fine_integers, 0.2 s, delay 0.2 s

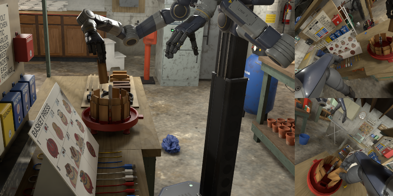R 547 -92 280, -7 27 -96, 7 96 27, 5, tips 15 35 125, 24 54 126, 6 56 125, -10 42 56, -22 42 51. L 372 300 384, 0 0 -100, -100 0 0, 96, tips 15 12 123, 21 -106 124, 4 -106 125, -13 -107 122, -28 -104 102. Base. Camera 991 1280 621, -42 -84 -34, -90 43 4
54664,-9227,28024,-963,-30315,-4173,490,1469,3518,12469,2398,5443,12606,614,5572,12507,-982,4238,5597,-2190,4189,5076,37151,30042,38372,22162,-22254,67,9600,1511,1200,12309,2107,-10567,12423,400,-10620,12530,-1251,-10690,12154,-2811,-10438,10221,0,0,0

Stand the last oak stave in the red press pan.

54792,-8410,27847,-660,-30332,-4231,0,1680,5261,11890,2181,4533,12184,557,4765,12126,-992,4256,5584,-2119,4110,5142,37064,29965,38389,22166,-22263,64,9600,1511,1199,12309,2107,-10566,12423,400,-10620,12530,-1251,-10690,12154,-2810,-10438,10221,-13,-13,0
